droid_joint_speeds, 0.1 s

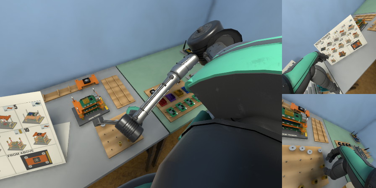R joints 81 59 -126 136 24 -98 145, 302 -258 67, 5 -6 -100, 61 -79 8, 23, tips 15 28 124, 23 66 126, 6 66 126, -10 40 66, -22 39 60. L joints 54 109 -50 122 110 -51 -14, 383 371 314, 0 0 -100, -88 48 0, 96, tips 15 12 123, 21 -106 124, 4 -106 125, -13 -107 122, -28 -104 102. Torso joints 338. Base. Head -46 46. Camera 73 -58 593, 45 -50 -74, -72 -70 3

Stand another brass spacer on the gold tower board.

[0.00, 0.01, -0.01, -0.01, -0.02, 0.01, 0.00, 0.75, 0.000, 0.000, 0.000, 0.000, 0.000, 0.000, 0.000, 0.000, 0.000, 0.000, 0.000, 0.000, 0.000, 0.000, 0.000, 0.01, 0.01, 0.00, 0.02, 0.00, 0.00, 0.01, 0.00, 0.000, 0.000, 0.000, 0.000, 0.000, 0.000, 0.000, 0.000, 0.000, 0.000, 0.000, 0.000, 0.000, 0.000, 0.000, -0.001, 0.000, 0.000, 0.00, 0.00, 0.00]
